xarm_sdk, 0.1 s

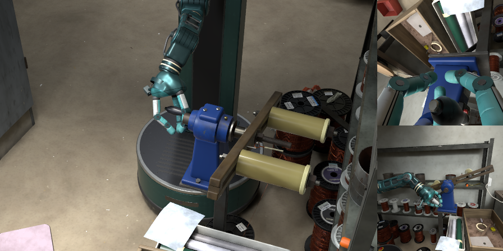R 606 93 900, 55 38 -74, -56 83 1, 17, tips 0 -14 153, 15 9 153, -16 9 152. Camera 1820 478 2075, -71 -21 -67, -29 96 1
arm.set_servo_cartesian([606.0, 92.8, 899.6, 178.9, 41.9, -146.6])
arm.set_gripper_position(96)
arm.move_thumb(0.0, -14.0, 152.7)
arm.move_index(15.3, 8.9, 152.6)
arm.move_middle(-15.7, 9.1, 152.3)

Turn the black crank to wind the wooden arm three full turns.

arm.set_servo_cartesian([606.1, 95.3, 899.7, 179.2, 42.4, -145.8])
arm.set_gripper_position(46)
arm.move_thumb(0.0, -9.0, 152.7)
arm.move_index(10.4, 5.9, 152.6)
arm.move_middle(-11.7, 7.1, 152.3)
